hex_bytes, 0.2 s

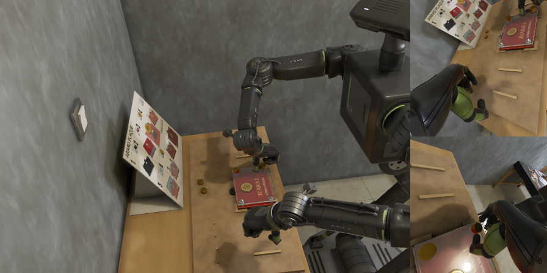R 107 943 1048, 0 100 -2, 72 1 70, 17, tips 17 25 107, 17 69 108, 7 44 74, -10 41 64, -22 39 59. L 61 862 679, 0 100 1, 73 1 -69, 21, tips 17 -21 107, 17 -72 108, 6 -44 74, -10 -40 67, -22 -39 60. Base. Camera 992, -7 59 80, 99 11 0

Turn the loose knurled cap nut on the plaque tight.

80380F7FF8087F8274D45800800800800800800800800800800800800800800800800800800800800800C65800800800800800800800800800800800800800800800800800800
